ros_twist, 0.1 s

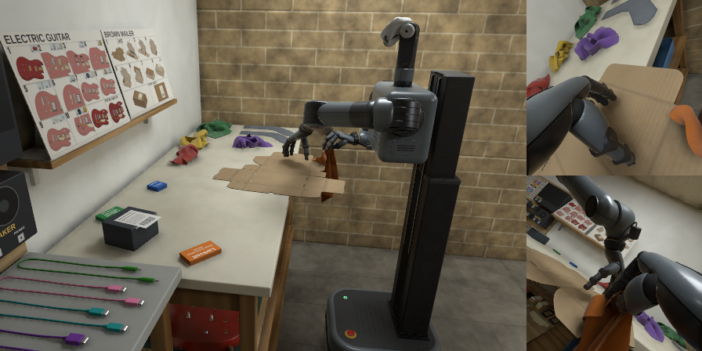R 268 -367 910, 73 26 -63, 60 20 78, 0, tips 9 46 121, 24 48 124, 6 56 127, -13 47 121. L 406 -335 882, -5 4 -100, -76 65 6, 91, tips 16 6 123, 28 -99 125, 6 -104 127, -17 -99 121. Base. Camera 401 1430 1465, 9 -93 -37, -99 -10 2

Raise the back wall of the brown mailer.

right_twist: {linear: {x: 0.031, y: -0.028, z: 0.024}, angular: {x: -0.13, y: 0.24, z: 0.13}}
right_gripper: {position: 0.000}
right_thumb: {thumb_x: 0.000, thumb_y: 0.000, thumb_z: 0.000}
right_index: {index_x: 0.000, index_y: 0.000, index_z: 0.000}
right_middle: {middle_x: 0.000, middle_y: 0.000, middle_z: 0.000}
right_ring: {ring_x: 0.000, ring_y: 0.000, ring_z: 0.000}
left_twist: {linear: {x: 0.003, y: 0.202, z: 0.056}, angular: {x: 0.04, y: 0.01, z: 0.03}}
left_gripper: {position: 0.089}
left_thumb: {thumb_x: 0.000, thumb_y: 0.000, thumb_z: 0.000}
left_index: {index_x: 0.000, index_y: 0.000, index_z: 0.000}
left_middle: {middle_x: 0.000, middle_y: 0.012, middle_z: -0.008}
left_ring: {ring_x: 0.000, ring_y: 0.000, ring_z: 0.000}
cmd_vel: {linear: {x: 0.000, y: 0.000}, angular: {z: 0.00}}
